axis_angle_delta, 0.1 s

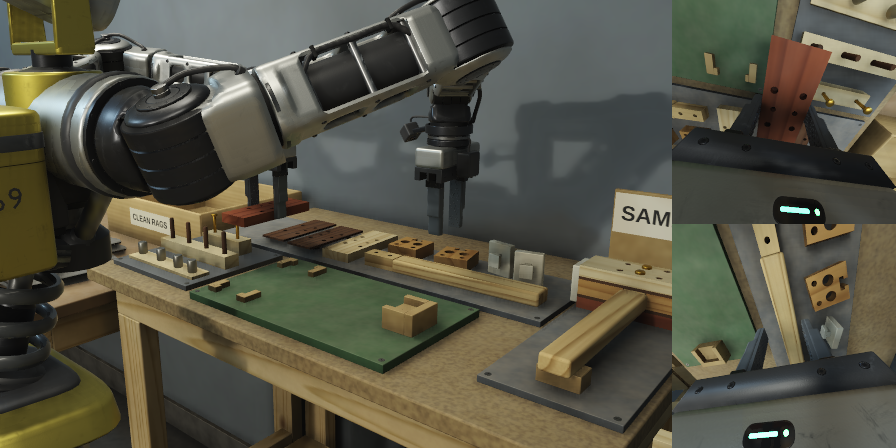R 531 -202 964, 0 0 -100, 100 3 0, 48. L 433 98 960, 1 0 -100, 1 100 0, 58. Base. Camera -303 -725 1220, 72 65 -26, 67 -75 -1

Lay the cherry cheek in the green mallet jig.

right position: 0.0 0.0 0.0
left position: -3.5 -4.1 -1.3; rotation: -0.61 0.79 -0.07 0.3; gripper: 4.7
base: 0.0 0.0 0.0
